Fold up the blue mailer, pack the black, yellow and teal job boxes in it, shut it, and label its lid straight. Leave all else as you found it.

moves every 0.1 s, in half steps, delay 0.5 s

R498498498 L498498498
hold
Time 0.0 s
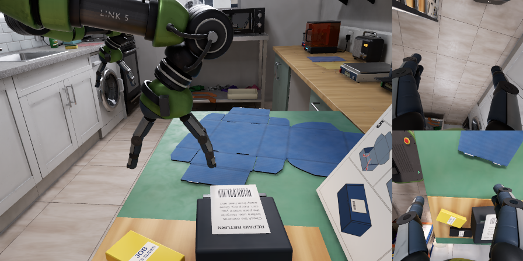C522 R485563366500600500600500502126t500425646i512574647m488574647e423478349 L412564537500600500400500498126t500575645i512426647m488426647e376498470

R498498498
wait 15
R500498498500502498500t500501500i500499500m500499500 L506498497502498498500t500499500i500501500m500501500
R510496499497512492500t500505500i500495500m500495500 L542496498507492491500t500495500i500505500m500505500
R522494501494524485500 L584496495513486482500i500505500m500505500
R533492501491536479500t500502500i500500499m500500499 L618492492516480475500t500497500i500501500m500501500
R537488503490540477500t500506502i500496501m500496501 L633490486518476471500t500493502i500505501m500505501
R535486503492544477500t500501500i500500499m500500499 L638486477516474469500t500499500i500501500m500501500
R531484503492544477500t500506501i500495501m500495501 L637484471514472470500t500495501i500505501m500505501
R527482502495546479500t500510502i500492502m500492502 L636480461510470470500t500490502i500508502m500508502
R527480502495546479500t500498499i500501500m500501500 L633478456508468471500t500502499i500499499m500499499
R523480505497546480500i500503499m500503499 L630476448504466471500
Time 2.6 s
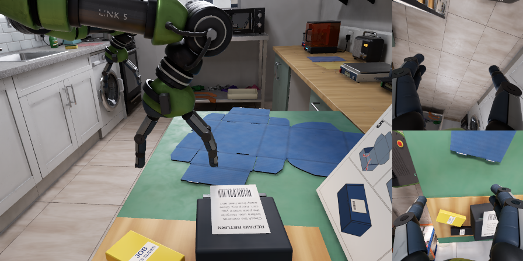C522 R488563366506600497600494493122t500430646i512569647m488569647e422479349 L422563537507600505401507492123t500570646i512431647m488431647e379497471

R521480505499546482500 L627476440500464472500
R519478507502546484500 L623472433498464474500
R517476506502548484500 L620472423494462477500i500499500m500499500
R513474508504548485500 L612470414491462479500
R509472509506548487500 L607470407489462479500
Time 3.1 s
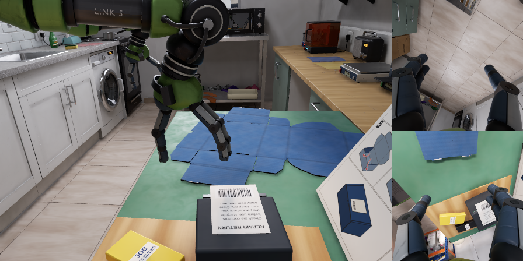C522 R495560367519597487590477462112t500436647i512565648m488565648e418482349 L452560531525595518408529473112t500564647i512436648m488436648e388494471

R508472511508548489500 L600470400485462482500
R504472512508548489500 L595468395484462486500
R502472514511548490500 L586468388480462489500
R500472516511548492500 L579468383479462493500
R499472518513546494500 L570470376475462496500
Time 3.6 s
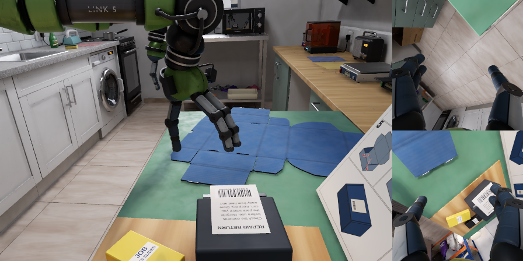C522 R499555368524595480570469436120t500431646i512568647m488568647e414485348 L477555518534591524424542450120t500569645i512432647m488432647e397491469

R497470519515546494500 L564468373473464498500
R495468521517546495500 L555468368474464502500
R493468523520546497500 L547468368472466504500
R490466526520546499500 L540466362473468508500
R490466526522546499500 L532466362471470510500
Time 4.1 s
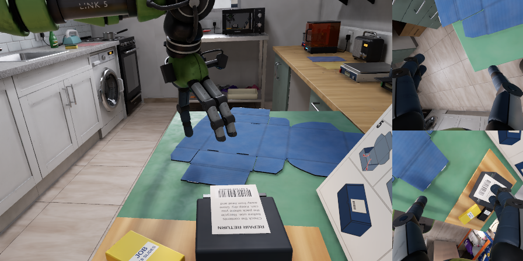C522 R500550371523595478543470415120t500431646i512568647m488568647e410487348 L495550497535591523443540428120t500569645i512432647m488432647e405488464

R488464528522544501500 L525464361472472512500
R488464530525544502500 L517466360470472517500
R487462532527542502500 L511462361470474519500
R487462532527540504500 L506462368473476520500
R487472524521528503500 L501472403480484515500
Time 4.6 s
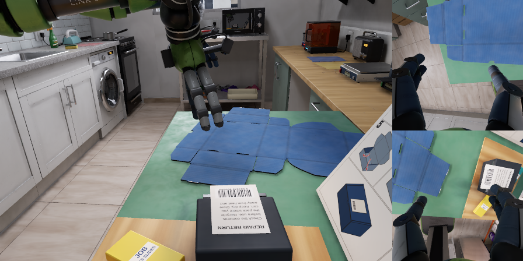C522 R500544376519597483513480403120t500431646i512568647m488568647e407490347 L505544471528595514462525411120t500569645i512432647m488432647e412484458

hold
hold
hold
L498498498
hold
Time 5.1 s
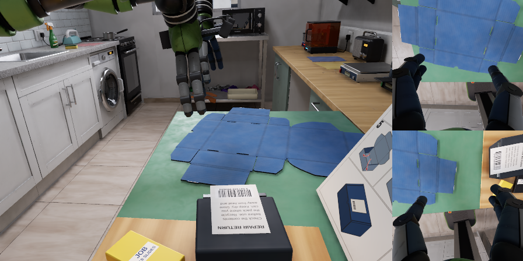C522 R498537382514599494485497401120t500431646i512568647m488568647e403492347 L509538444515599500478504403120t500569645i512432647m488432647e418481452

hold
hold
L496496499
R495496497
hold
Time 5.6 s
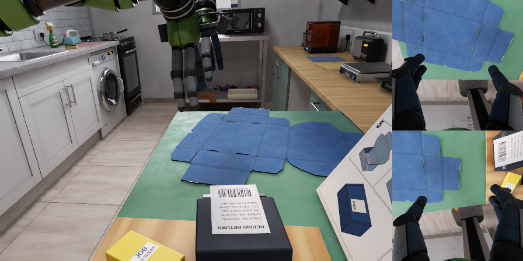C522 R497536383513599497480500402120t500431646i512568647m488568647e403492347 L509536439513599497480500402120t500569645i512432647m488432647e418480451

hold
hold
hold
B501503499
B503511496
B506523492
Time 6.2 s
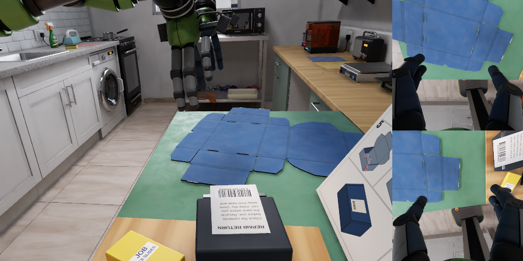C522 R497536383513599497481500402120t500431646i512568647m488568647e402492346 L508536439513599497480500402120t500569645i512432647m488432647e418481451

R501500506 B510535488
B514546485
B516554482
B518560480
R498498500 B519562479
B519562479
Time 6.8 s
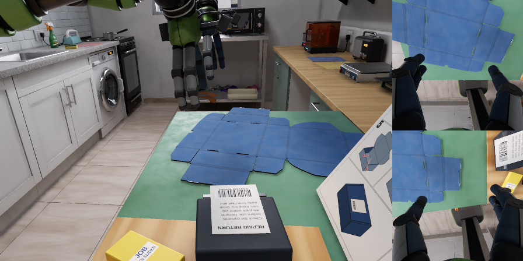C522 R498536387513599498479500402120t500431646i512568647m488568647e404492353 L511536442513599498478501402120t500569645i512432647m488432647e421480457

B517559480
B515554482
B513546485
B511536488
B507524492
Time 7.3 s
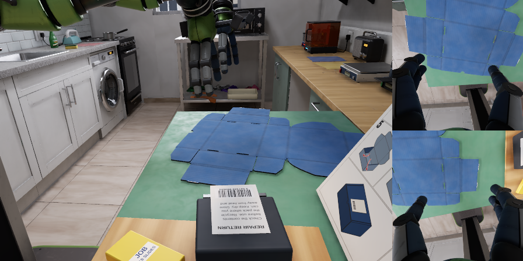C522 R506536405513599496473500404120t500431646i512568647m488568647e409492374 L522536460513599496472500404120t500569645i512432647m488432647e432480477

B503512496
hold
hold
hold
hold
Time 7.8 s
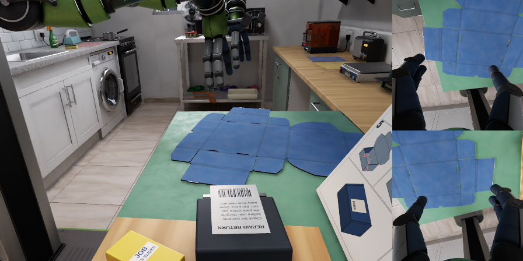C522 R514536421512599495467499406120t500431646i512568647m488568647e415492397 L533536475512599495466499406120t500569645i512432647m488432647e445481498

hold
hold
hold
hold
hold
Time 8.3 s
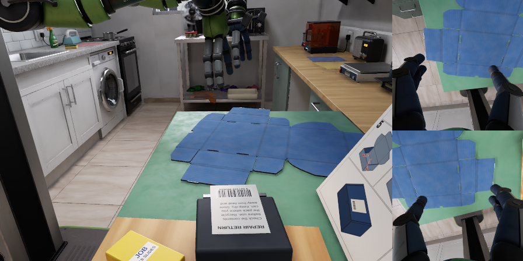C522 R513536420513599496467500406120t500431646i512568647m488568647e415492398 L533536474513599496466500406120t500569645i512432647m488432647e445481499

R496500499 L496500499
R498510500e506508499 L498508500e506506499
R498524500e506522499 L498524500e506520499
R500542500e504538499 L498542500e506536499
R500556500e504548499 L498558500e504546499
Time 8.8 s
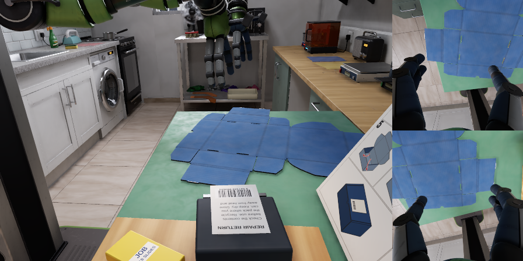C522 R514536421513599495467500406120t500431646i512568647m488568647e415492398 L533536475512599495466500406120t500569645i512432647m488432647e445481499

R498564498e504554499 L498564498e504550499
R498562498e502556500 L498562498e504552499
R498558498e504556499 L498558498e504554499
R498556500e504556499 L498554500e504554499
R498556500e504556499 L498556500e504554499
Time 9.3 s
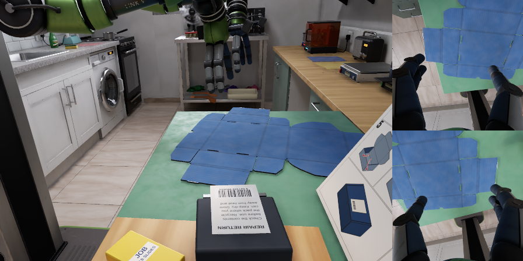C522 R514540421512599495467500406120t500431646i512568647m488568647e415495398 L533540475512599495466500406120t500569645i512432647m488432647e445483499

R498556500e504556499 L498554500e504554499
R498554500e504556499 L498554500e504554499
R498556498e504556499 L498556498e504554499
R498556498e504556499 L496556499e504554499
R498550498e504556499 L496550499e504554499
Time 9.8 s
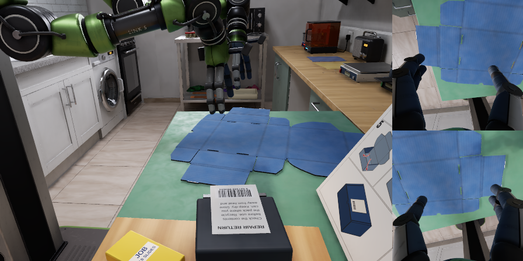C522 R514554421513599495467500406120t500431646i512568647m488568647e415508398 L533554475512599495466500406120t500569645i512432647m488432647e446497499

R498538500e506550501 L496536501e504548499
L498520500
hold
hold
hold
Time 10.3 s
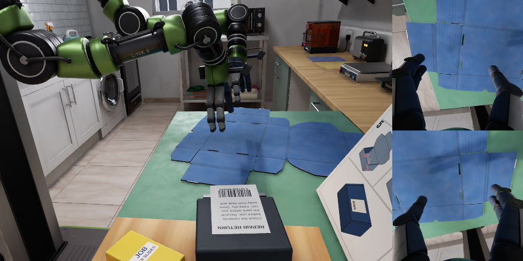C522 R514565421513599495467500406120t500431646i512568647m488568647e415519398 L533565475512599495466500406120t500569645i512432647m488432647e445508499

R500530490 L500528490
R505558481 L505556481
R509578476 L509578476500500498500
R507580479 L509580478
R504570487 L504568485
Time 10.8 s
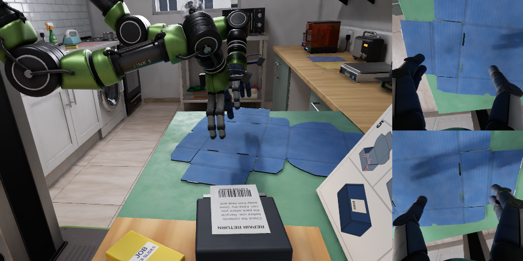C522 R514568421513599495467500406120t500431646i512568647m488568647e416524398 L533568475512599495466500406120t500569645i512432647m488432647e445512499

R499556492500502498500 L499554492
R498534498 L495532497
R493516497500500498500 L491516497
R482510487500494498500 L472510492500496500500
R466508475502490500500 L447510484498490500500
